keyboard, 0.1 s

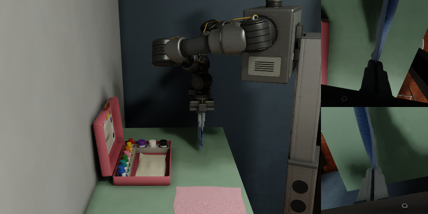R 191 582 1795, 0 100 -1, -100 0 4, 2. L 179 581 1584, 0 100 0, 100 0 -3, 2. Camera 723, -1 30 96, 100 2 0

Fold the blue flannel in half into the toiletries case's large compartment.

R> a6 s5 q1 x2 L> a2 s5 q1 x1
